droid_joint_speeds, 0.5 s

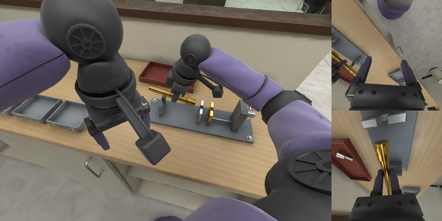R joints 45 56 -30 111 62 -98 -9, 388 -243 91, 29 3 -96, -67 72 -17, 16. L joints 96 5 -71 105 96 -108 101, 272 -54 189, 0 0 -100, 0 100 0, 68. Torso joints 354. Camera 112 -42 422, 55 -33 -76, -51 -86 0

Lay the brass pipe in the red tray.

[0.38, -0.18, -0.25, -0.64, -0.44, 0.23, -0.71, 1.00, 0.00, 0.00, 0.00, 0.00, 0.00, 0.00, 0.00, 0.00, 0.000]
